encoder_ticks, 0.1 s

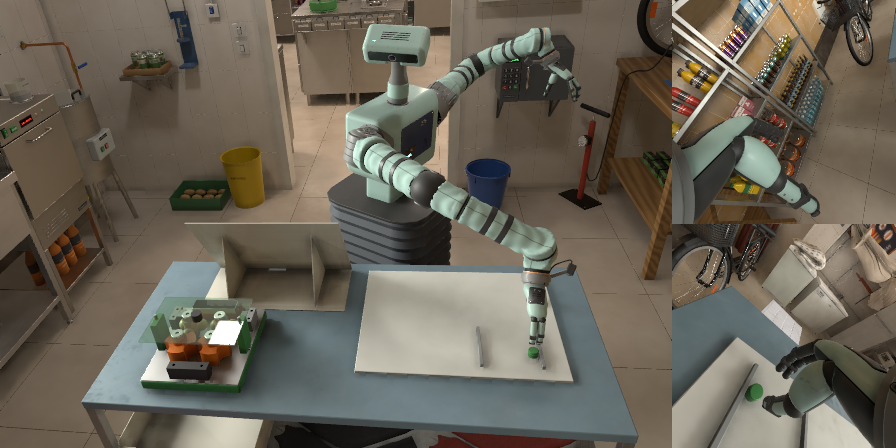R joints 88 44 -107 46 -125 81 -104, 650 -391 79, 0 0 -100, 35 -94 0, 34, tips 12 16 104, 20 62 105, 5 63 106. L joints -30 92 61 111 123 -95 46, 360 472 329, 0 0 -100, -100 0 0, 81, tips 13 10 103, 18 -89 104, 3 -89 105. Torso joints 301. Base. Camera 942 -1367 1003, -57 63 -53, 77 63 -9
3053,2544,828,2568,626,2966,860,34,12,16,104,20,62,105,5,63,106,1706,3094,2747,3314,3448,969,2569,81,13,10,103,18,-89,104,3,-89,105,301,0,0,2048

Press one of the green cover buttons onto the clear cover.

3052,2544,829,2565,627,2964,857,34,12,16,104,20,62,105,5,63,106,1706,3094,2748,3315,3448,969,2569,81,13,10,103,18,-89,104,3,-89,105,301,0,0,2048
